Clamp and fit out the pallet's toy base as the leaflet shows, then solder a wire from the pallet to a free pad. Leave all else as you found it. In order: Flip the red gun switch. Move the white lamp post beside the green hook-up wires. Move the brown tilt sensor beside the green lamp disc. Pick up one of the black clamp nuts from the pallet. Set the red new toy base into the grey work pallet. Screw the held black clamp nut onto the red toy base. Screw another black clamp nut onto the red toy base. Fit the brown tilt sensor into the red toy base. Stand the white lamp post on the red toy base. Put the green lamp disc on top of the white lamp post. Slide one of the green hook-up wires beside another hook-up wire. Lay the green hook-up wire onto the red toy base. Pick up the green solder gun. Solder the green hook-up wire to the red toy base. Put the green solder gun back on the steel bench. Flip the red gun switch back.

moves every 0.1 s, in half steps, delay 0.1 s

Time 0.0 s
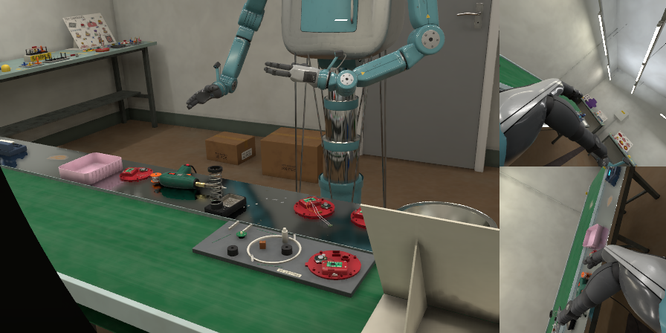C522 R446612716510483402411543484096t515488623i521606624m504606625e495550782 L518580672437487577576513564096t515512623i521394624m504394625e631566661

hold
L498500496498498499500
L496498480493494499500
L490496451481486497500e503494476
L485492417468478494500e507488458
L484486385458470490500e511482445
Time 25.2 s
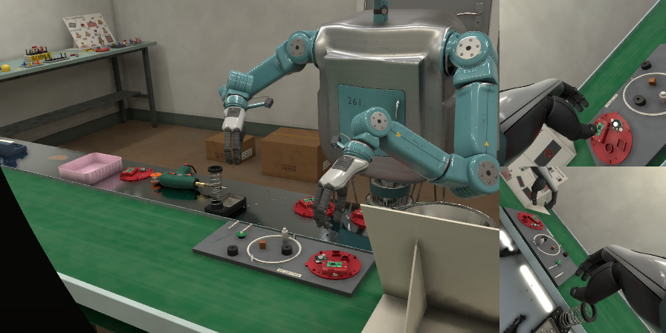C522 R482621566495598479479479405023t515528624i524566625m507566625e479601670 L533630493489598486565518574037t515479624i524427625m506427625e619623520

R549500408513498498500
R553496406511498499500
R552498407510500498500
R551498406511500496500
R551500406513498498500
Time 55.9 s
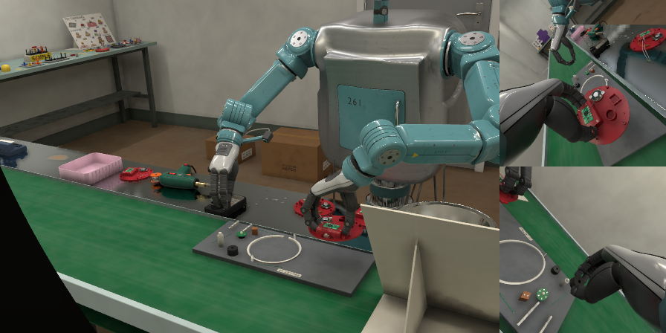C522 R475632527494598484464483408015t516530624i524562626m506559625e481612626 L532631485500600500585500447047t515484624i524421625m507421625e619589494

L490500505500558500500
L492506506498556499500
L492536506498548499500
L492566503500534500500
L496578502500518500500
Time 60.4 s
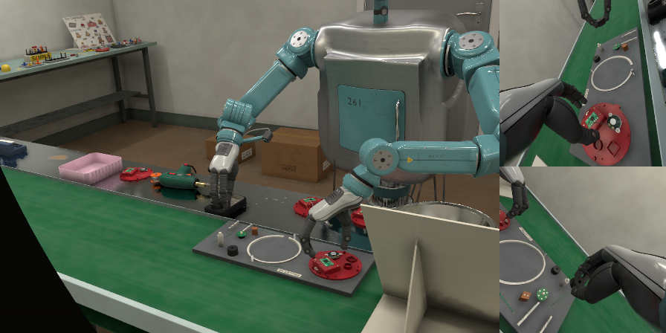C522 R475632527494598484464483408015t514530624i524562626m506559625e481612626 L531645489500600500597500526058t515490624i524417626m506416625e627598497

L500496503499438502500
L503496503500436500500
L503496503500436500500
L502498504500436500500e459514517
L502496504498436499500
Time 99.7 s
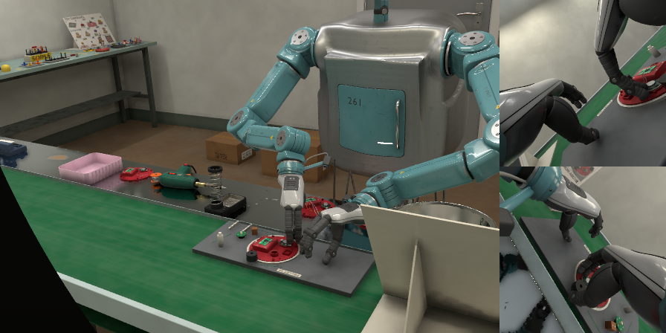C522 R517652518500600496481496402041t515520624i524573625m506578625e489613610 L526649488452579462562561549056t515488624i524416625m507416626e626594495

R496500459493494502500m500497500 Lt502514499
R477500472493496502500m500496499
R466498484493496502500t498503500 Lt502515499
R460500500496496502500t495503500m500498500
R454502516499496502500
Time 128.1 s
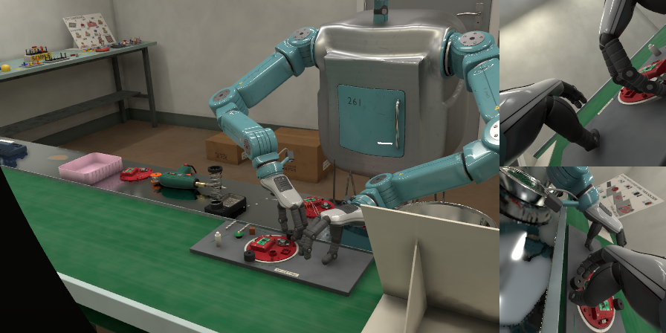C522 R514652521500600500548500412034t515522624i524571625m507571625e476597609 L525650488451579462561562549058t516490621i524416625m507416626e625594496

Rt500504500i500495500m500495500 Lt497515500
Rt500504500m500495500 Lt498512500
Ri500495500m500495500 Lt497514499
Rt500504500i500495500m500495500
Rt500504500i500499500m499500500
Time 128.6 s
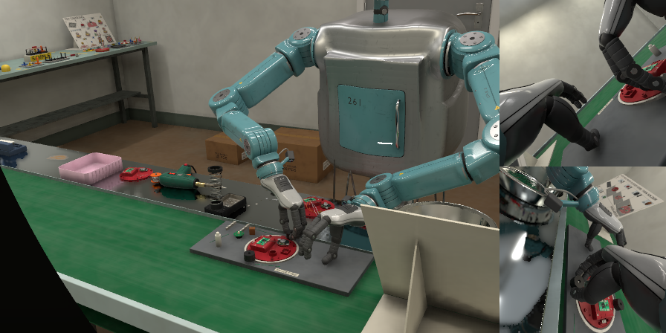C522 R514652521500600500548500412022t515528624i524565625m507564625e476597609 L525649488451579462561562550058t516490621i524416625m507416626e625594496

Rt500504500i500501500m500501500
Rt500502499i500497499m500497499 Lt498512500
Rt501507498i499493498m500494498 Lt497515500
Rt501513496i499489497m499491497 Lt498512500
R500502500t502515495m499491496 Lt497514500
Ri498490497 Lt497514499
Rm500492497 Lt497514499
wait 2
Lt497514500
Lt497512500
Lt497514500
R500500500500508500500
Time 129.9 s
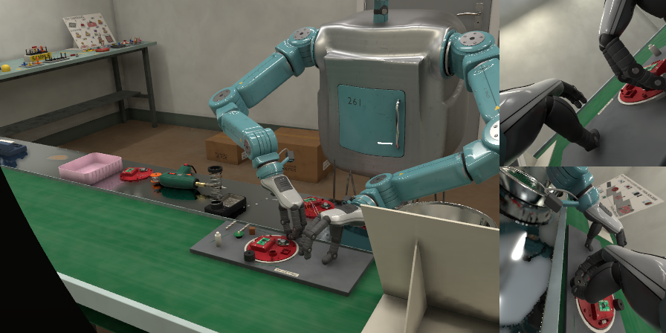C522 R514652521500600500548500412016t515532624i524563625m506562625e477597609 L525649488451579462561562550058t516490621i524416625m507416626e625594496

R500500500500520500500 Lt497514499
R500502500500528500500
R500500500502532501500
R498500499502534501500 Lt497512500
R498502499500534500500 Lt497515500
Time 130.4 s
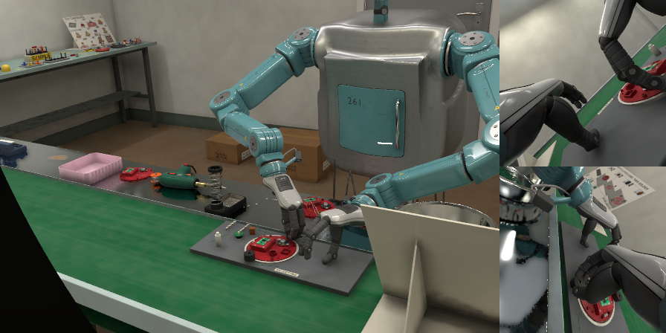C522 R514652521500600500531500405016t513532623i524562625m506562625e477599610 L525650488451579462561562550059t516490621i524416625m507416626e625594496

R498500499500536500500 Lt497512500
R498500499500536500500t508515496i499493498 Lt497514499
R498500499500534500500
R498500499500534500500
R498502499500536500500t511516496m499490496 Lt497512500
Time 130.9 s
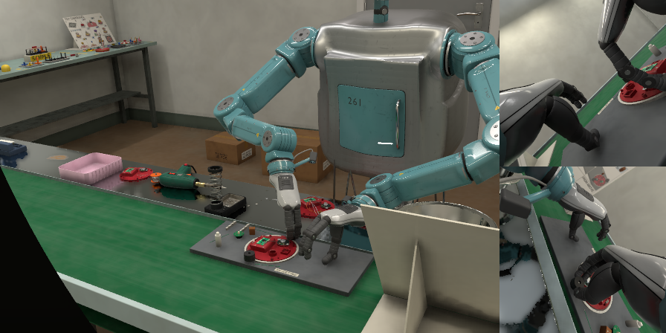C522 R514652521500600500500500400016t509531623i524561625m507563626e480603610 L525650488451579462561562550058t516490621i524416625m507416626e625594496

R500502500500536500500e515512489 Lt497515500
R501500498502534501500t512516496 Lt497512500
R498500499502534501500 Lt497514500
R498500499500532500500
R498502499500530500500
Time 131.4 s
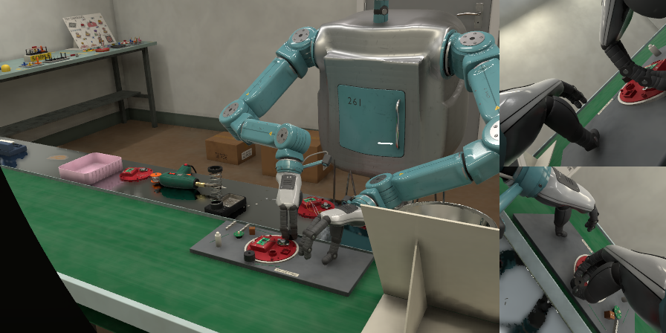C522 R514652521500600500469500405015t512532624i525561625m506562625e484607608 L525649488451579462561562550058t516490621i524416625m507416626e625594496

R497502497500522500500
hold
Rt511516495
hold
Rt511515495
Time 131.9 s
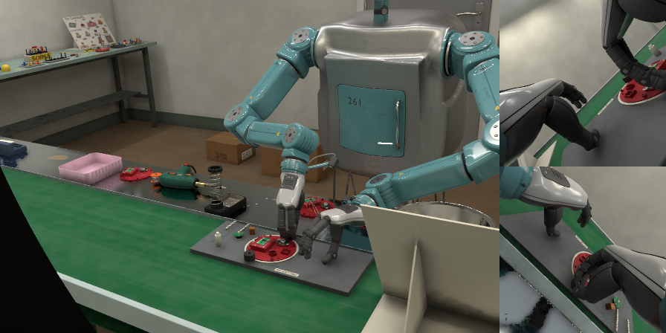C522 R515652521501600500456500410015t512531624i525560625m506563626e487609606 L525649488451579462561562549058t516490621i524416625m507416626e625594496

Rt505507498i499497499m500496498
Rt498500500i500499500m500502501
R501500498t498499500i500500499m500503501
Rt499499500i500501500m500503501
Rt500499500i500502500m500503500
Rt500497500i500503500m500505500
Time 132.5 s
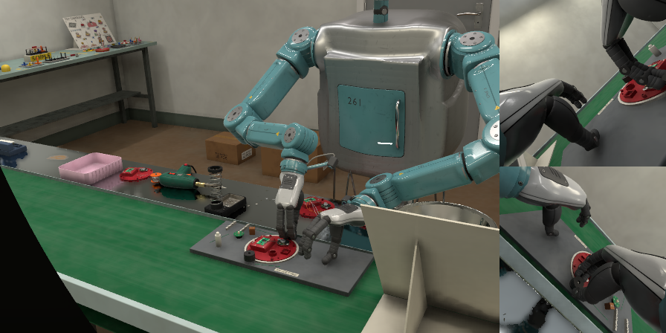C522 R514652521500600500455500410020t512529624i525563625m506564626e487609606 L525649488451579462561562550058t516490621i524416625m507416626e625594496

Rt502493500i500508500m500507500
Ri499507500m500506500
Rt503496500m500506500
hold
Rm500504500
Rm500504500
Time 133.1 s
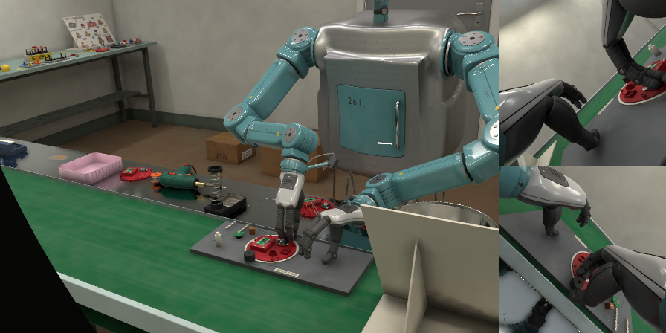C522 R514652521500600500455500411033t515522624i524571625m506570625e487609606 L525649488451579462561562549058t516490621i524416625m507416626e625594496

R498488499
R498468499m501504501
R498458499m500500501
R501464498m500498500
R501478498 Lt498513499
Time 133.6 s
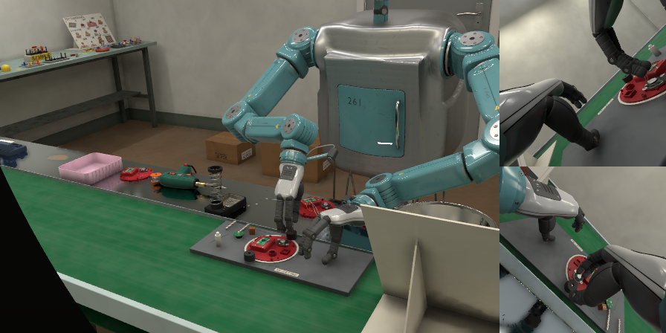C522 R514645521500600500455500411035t515522624i524571625m506574625e486607605 L525649488451579462561562549058t516490621i524416625m507416626e625594496

hold
Rm500499500
Lt497514500
hold
Rt500499500i499503501m500498499
Rt500490502i498513503m499487492 Lt498514499
Rt500478501i495523501m499476475
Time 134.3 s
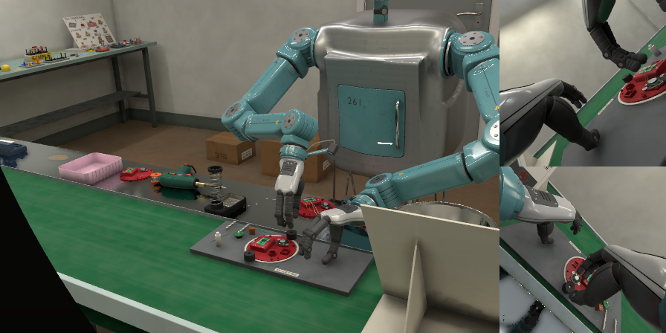C522 R514643521500600500455500410035t515521624i524573626m506570624e486606605 L525649488451579462561562549058t516490621i524416625m507416626e625594496

Rt501473499i496528498m500477461
Rt501476497i495521496m501486464
Rt500485497i495513497m501495478 Lt497515500
Rm500499489 Lt498512500
Rm500499494 Lt497514500
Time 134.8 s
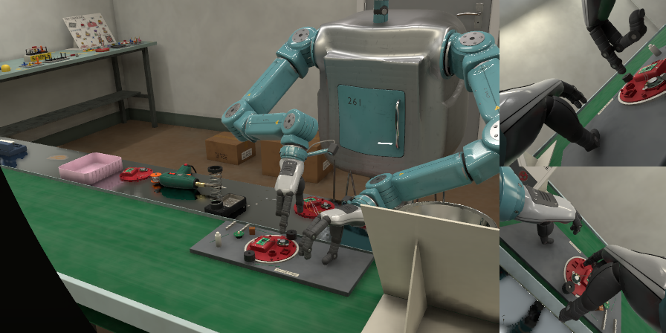C522 R514643521500600500455500410070t515490623i516605624m506543580e486606605 L525649488451579462561562549059t516490621i524416625m507416626e625594496

Rm500500496 Lt498512499
Lt497514499
hold
hold
R475498510500490500500t500509502i500492502 Lt497515500
R446498522500480500500t500514502i500486502e456478544 Lt498512500
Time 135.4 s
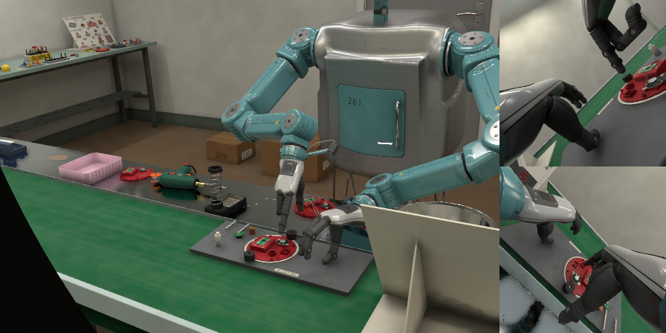C522 R514643521500600500456500410071t515488623i515606624m506543575e486606605 L525650488451579462561562549059t516490621i524416625m507416626e625594496

R425498530500472500500t500517501i500484501 Lt497515500
R419498535500468500500t500513500i500488500 Lt497512500
R423496533500470500500t500511500i500489500 Lt497514499
R432496528500474500500t500512500i500488500 Lt497514499
R447498520500480500500t500515500i500488500 Lt497514499
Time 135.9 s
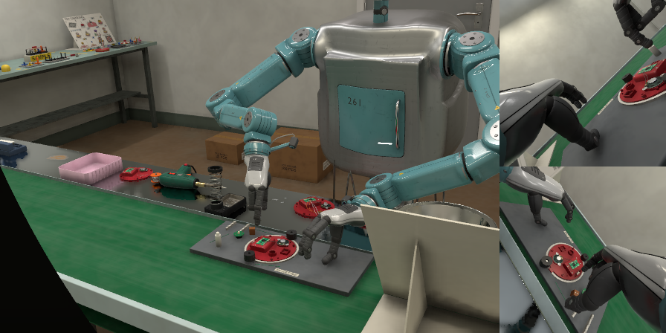C522 R495642530500600500481500402040t515509624i515584625m506543575e473600620 L525649488451579462561562549058t516490621i524416625m507416626e625594496

R463498515501486498500t500511500i500488500 Lt498512500
R481500507t500509500i500488500 Lt497515500
R493502502500498500500t500508500i500495500 Lt498512500
Rt501502500i500494500 Lt497514499
Rt501503500i500497500
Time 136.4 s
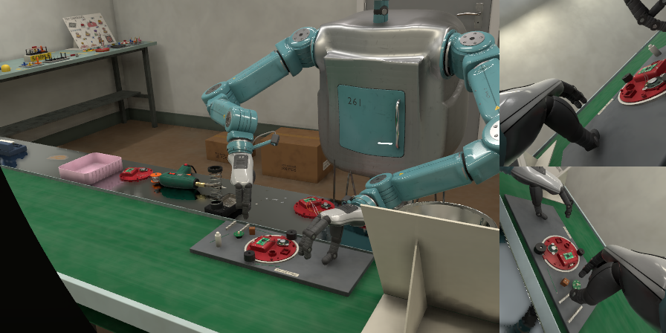C522 R488642532500600499490499401016t515525625i515569626m506543574e470596627 L525649488451579462561562549058t516490621i524416625m507416626e625594496

Rt500502499i500496499
Rt501508498i501492498m500500498 Lt498512500
Rt500501500i500498500m500501500 Lt497515500
Rt500503499i500496499m500500499 Lt498512500
Rt500506499i500494499m500500497 Lt497514500
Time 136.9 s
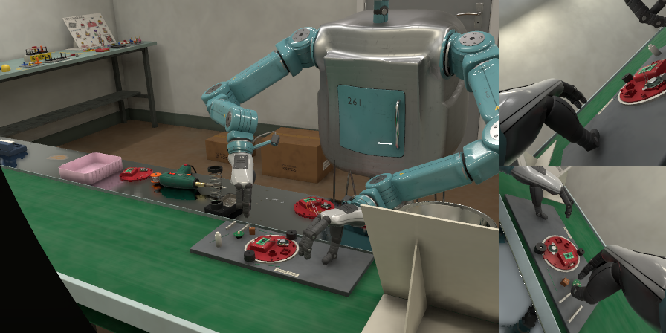C522 R488642532500600499490499401009t516530624i516563625m506544574e470596627 L525649488451579462561562549059t516490621i524416625m507416626e625594496

Rt499498501i499503501m500500501
hold
Rm500500502
Rt500498500m500500501
hold
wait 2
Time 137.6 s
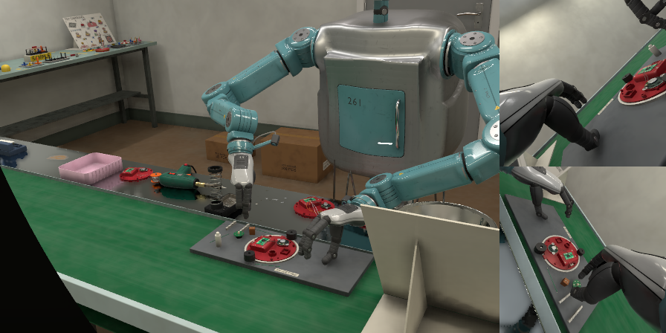C522 R488642532500600499490499401012t515528624i515565626m506544574e470596627 L525649488451579462561562550058t516490621i524416625m507416626e625594496

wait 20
Lt498513499
hold
hold
Lt497514500
R501506496
R506524490500494500500
R512538486500492500500
R511542488500494500500
R507536492500496500500
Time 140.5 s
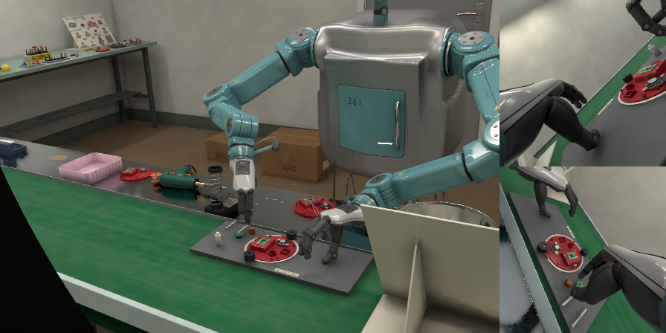C522 R489646531500600500493500400012t515528624i515565626m506544574e471598625 L525649488451579462561562549059t516490621i524416625m507416626e625594496

R503528497 Lt498513499
R501520498
hold
R498504499 Lt498514500
hold
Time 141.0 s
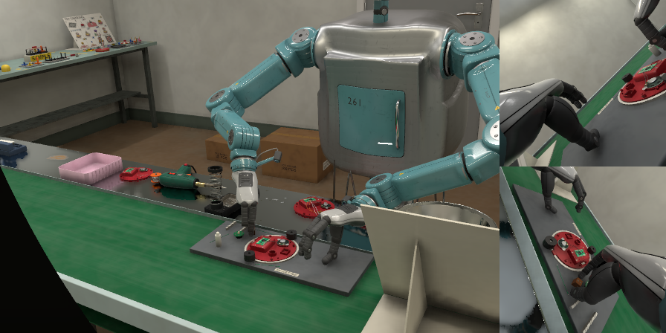C522 R490653530500600500494500400012t515528624i515565626m506544574e473601625 L525650488451579462561562549058t516490621i524416625m507416626e625594496

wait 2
Rt500501500i500497499
Rt500505500i501493500
hold
Rt500504500
Rt500504500i500494500
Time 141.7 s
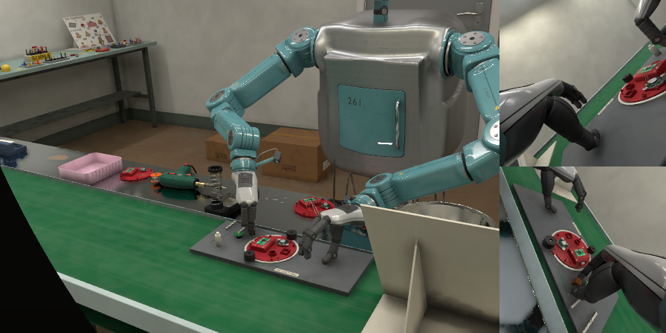C522 R490653530500600500494500400006t515531624i516560626m506544574e473601625 L525649488451579462561562549059t516490621i524416625m507416626e625594496

Rt500504500i500494500 Lt497513499
Rt500502500i500496499
Rt500504498i501493497m500500499
Rt501510496i502488495m500500497
Rt502516494i503484493 Lt497514500
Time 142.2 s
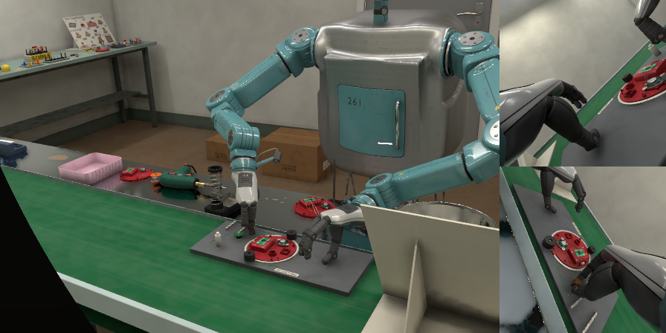C522 R490653530500600499494499400002t515533625i516556626m506544574e473601625 L525650488451579462561562549058t516490621i524416625m507416626e625594496

Ri503486494m500500497
R501500498m500500497
R503482497500496500500m500500497
R504460493500492500500m500500497
R513460477500476500500
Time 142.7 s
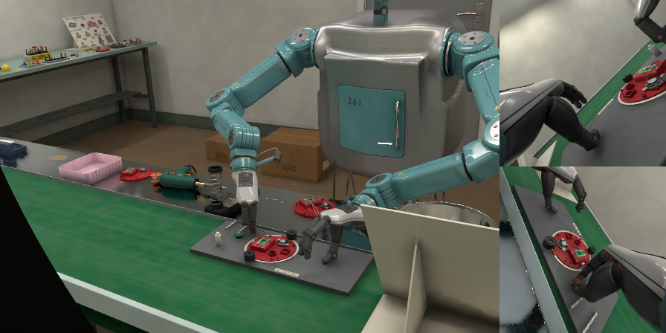C522 R490651530500600500496500400000t515534623i518555625m506544570e473600624 L525649488451579462561562549059t516490621i524416625m507416626e625594496

R526480461503456500500i501485494m500500497
R534494452503444500500
R535498448500442500500m500500497
R535500448500442500500
R535500448500440500500m500501497
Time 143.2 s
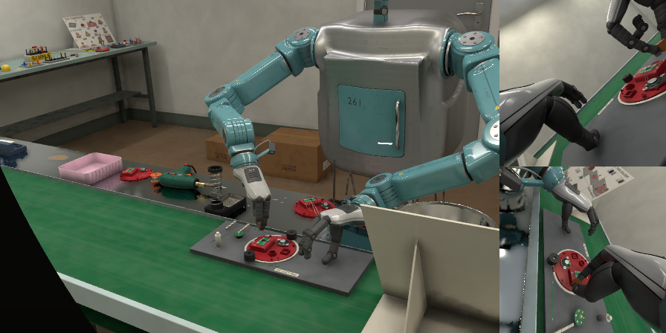C522 R497646520500600500534500406000t515534623i516556625m506544566e474595612 L525649488451579462561562550059t516490621i524416625m507416626e625594496

R534500450500440500500
R534502450500442500500
R531502455500448500500
R527504460499454502500
R518512473499468502500
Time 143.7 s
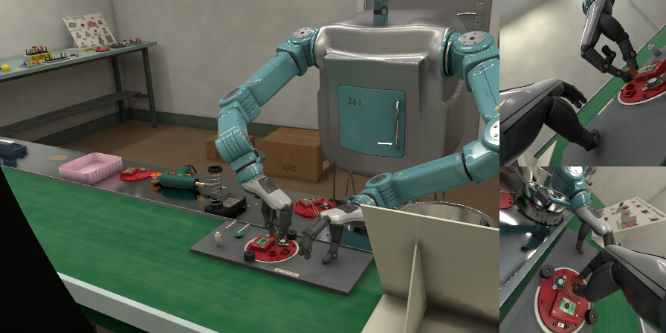C522 R506646507500600501577500436001t515534623i516556625m506545563e487592591 L525649488451579462561562550059t516490621i524416625m507416626e625594496

R509524487500484500500
R501524496
hold
R498504499499500502500
hold
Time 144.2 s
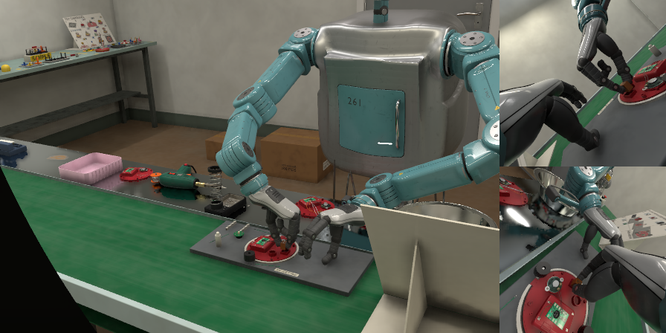C522 R509650504500600500586500448001t515534623i516556625m506545563e496590582 L525649488451579462561562549059t516490621i524416625m507416626e625594496

hold
Lt498514499
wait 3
Lt498512500
Lt497514500
Lt498512500
Rt503515496 Lt498514499
R500500497
R501500496
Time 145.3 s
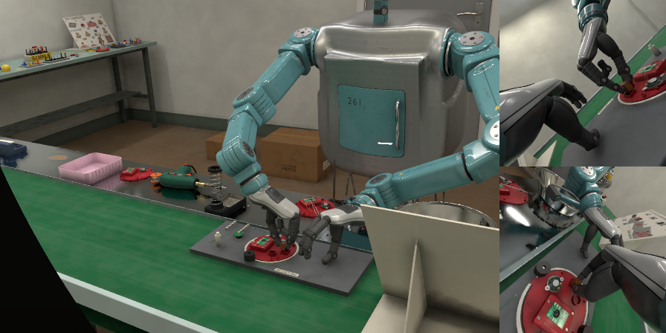C522 R509650504500600500586500448001t515534624i516556625m506545563e495591582 L525649488451579462561562549058t516490621i524416625m507416626e625594496

R502502494 Lt497514500
R504508495 Lt498512500
R503510497 Lt497515500
R500508497501502498500 Lt498512500
R498506499 Lt497514500
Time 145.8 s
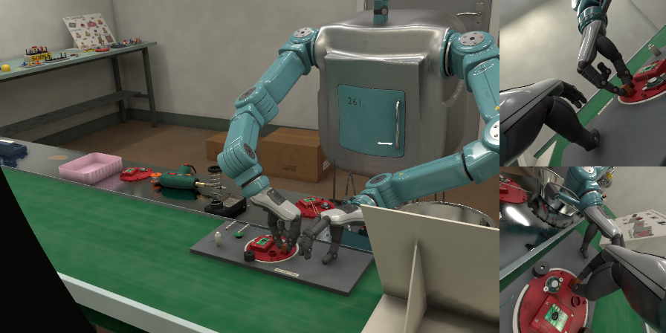C522 R510651503500600500586500448001t516534624i516556625m506545563e497591581 L525649488451579462561562549058t516490621i524416625m507416626e625594496

R498504499500500500500
hold
Lt498513499
hold
hold
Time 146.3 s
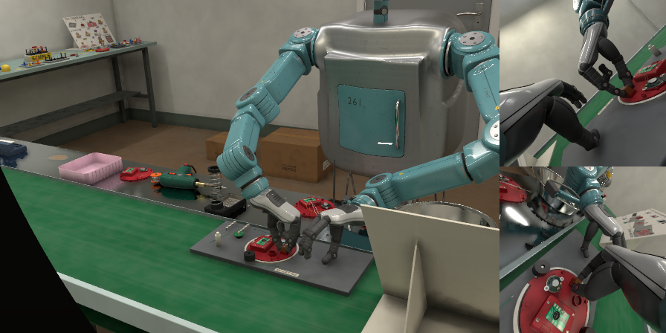C522 R509652503500600500585500448001t516534624i516556625m506545563e498591581 L525649488451579462561562549058t516490621i524416625m507416626e625594496

Lt497514500
hold
R501504498
R500508497
R498508499
R498508499
hold
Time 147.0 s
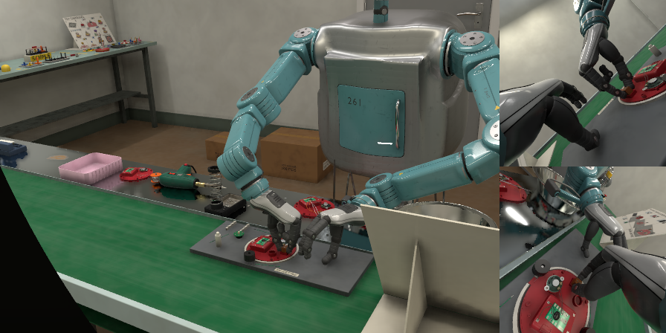C522 R509652503500600500585500448001t516534624i516556625m506545563e498591581 L525649488451579462561562549059t516490621i524416625m507416626e625594496

hold
hold
Lt498513499
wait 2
R500504500
R500502500 Lt498514500
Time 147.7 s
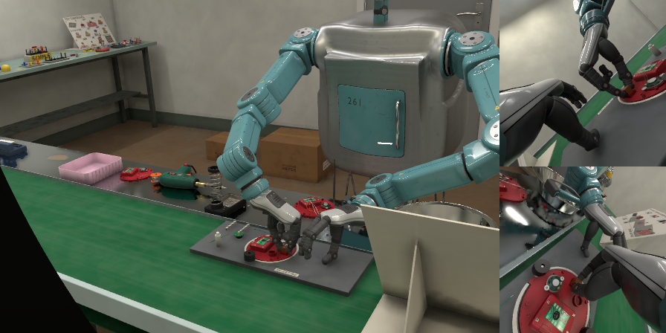C522 R509652503500600500585500448001t516534624i516555625m506545563e498591580 L525650488451579462561562549058t516490621i524416625m507416626e625594496

R498500499
hold
R498500499
R500498500
hold
Rt501515495i503486495
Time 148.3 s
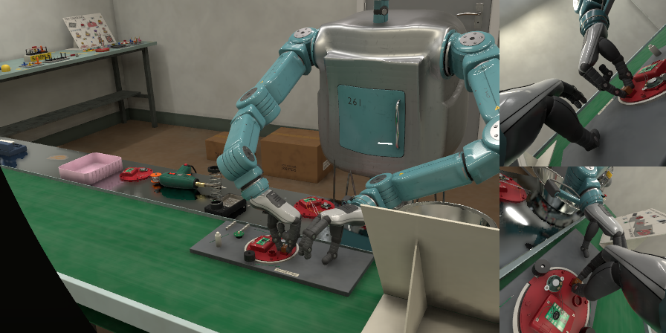C522 R509652503500600500585500448001t516534624i516556625m506545563e498591581 L525649488451579462561562549059t516490621i524416625m507416626e625594496

hold
hold
hold
hold
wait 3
R500498497
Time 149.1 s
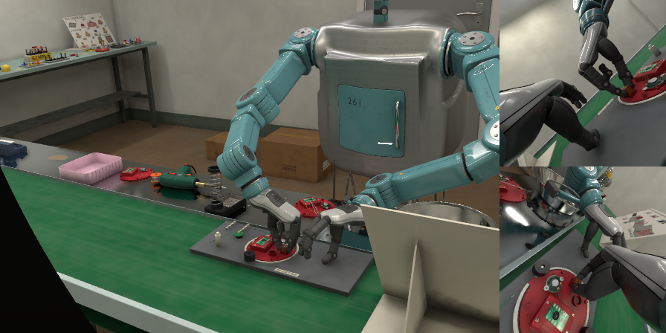C522 R509652503500600500585500448001t516535624i518556626m506545563e498591581 L525649488451579462561562549059t516490621i524416625m507416626e625594496

hold
hold
R500502500
hold
Lt497513499
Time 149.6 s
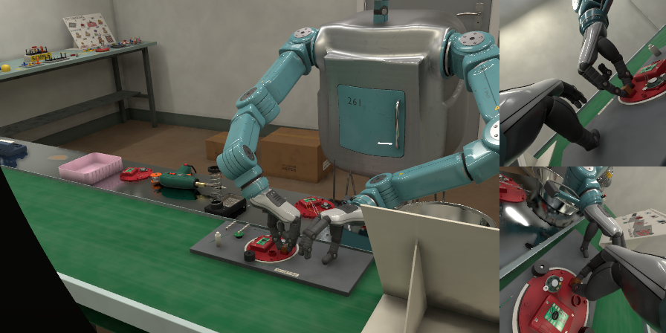C522 R509651503500600500585500448001t516535624i518556626m506545563e498590581 L525649488451579462561562549059t516490621i524416625m507416626e625594496

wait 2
R500500500t503515495i501485494 Lt497514500
hold
R498500499
R498500499
hold
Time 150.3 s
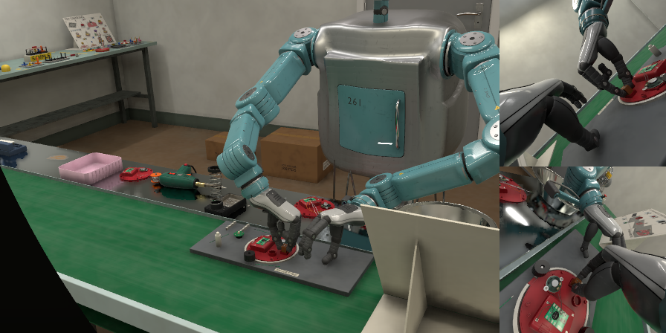C522 R509651503500600500585500448001t516534624i517556626m506545563e498591581 L525649488451579462561562549059t516490621i524416625m507416626e625594496

hold
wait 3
R501498498
R501494498
R498492499
R498494499
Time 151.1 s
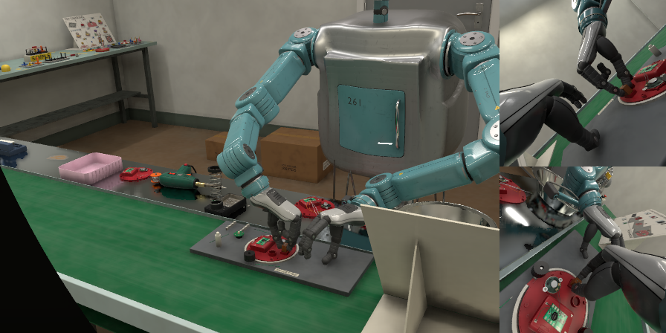C522 R510650503500600500585500448001t516534624i517556626m506545563e497590581 L525649488451579462561562549059t516490621i524416625m507416626e625594496

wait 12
Lt498513499
hold
hold
R500502500 Lt498514500
R500504500498498499500
R497508500
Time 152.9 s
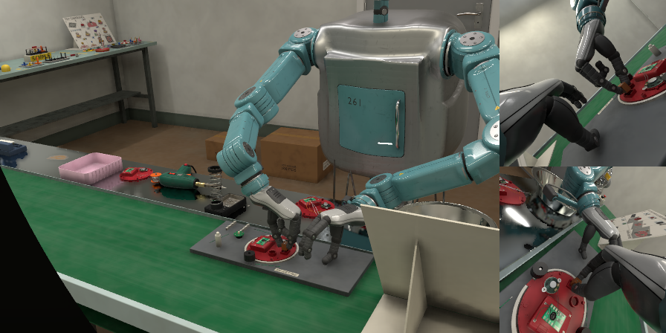C522 R510649503500600500585500448001t516534624i517556626m506545563e497590581 L525650488451579462561562549058t516490621i524416625m507416626e625594496

R498512499
R500510500
R501508498
hold
hold
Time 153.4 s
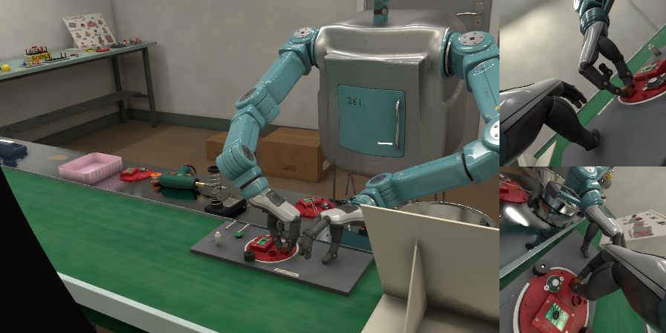C522 R509652503501600499586499449001t516535624i517556626m506545563e498591581 L525649488451579462561562549059t516490621i524416625m507416626e625594496

hold
hold
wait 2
R498504499
R498508499
R500510500
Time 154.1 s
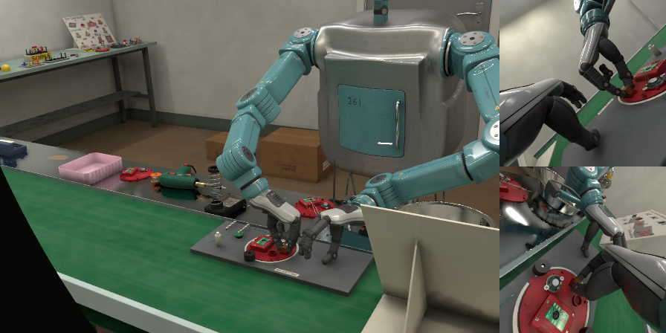C522 R509652503501600499586499449001t516535624i517556626m506545563e498591581 L525649488451579462561562549059t516490621i524416625m507416626e625594496

R500510500
Lt497513499
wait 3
R499506502
R499504502 Lt497514500
R500502500
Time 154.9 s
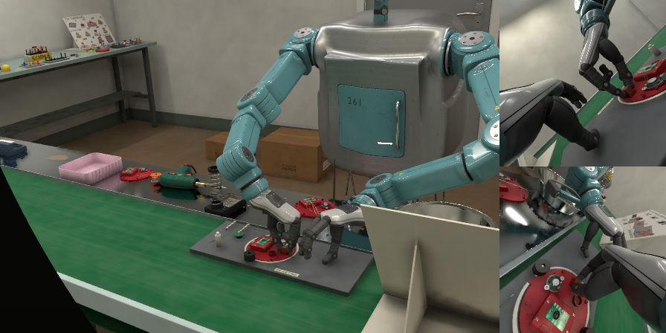C522 R509652503501600499586499449001t516534624i517556626m506545563e498591581 L525650488451579462561562549058t516490621i524416625m507416626e625594496

R498500499
Lt498514499
hold
R500500500
hold
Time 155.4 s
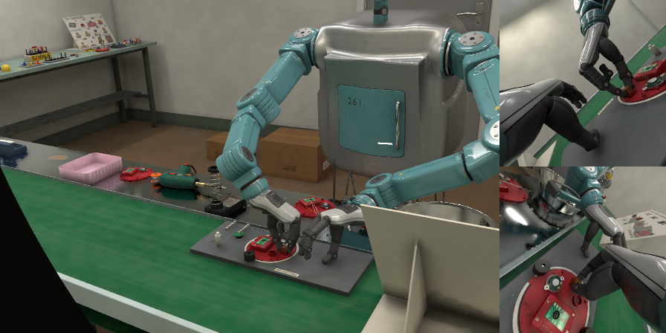C522 R509652503501600499586499449001t516534624i517556626m506545563e498591581 L525649488451579462561562549059t516490621i524416625m507416626e625594496

Lt498512500
Lt497515500
Lt498512500
Lt497514500
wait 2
Rt501508498i501493498
Rt500499500i500499500 Lt498513499
Ri500501500
Rt500498500i500501500
R498500499t500498500i500502500
Ri500503500 Lt497514500
Rt500496500i499508499m500499504
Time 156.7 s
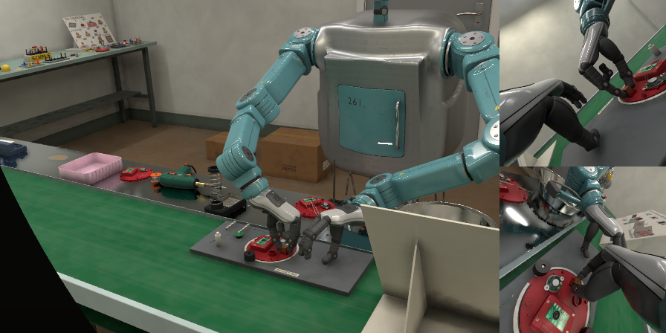C522 R509652503501600499586499449005t516532624i517558626m506545563e498591581 L525650488451579462561562549058t516490621i524416625m507416626e625594496

Rt500498500i499506499
Rt499498500m500499508
Ri499501500
R500490500m500501504
R500470500m500500502
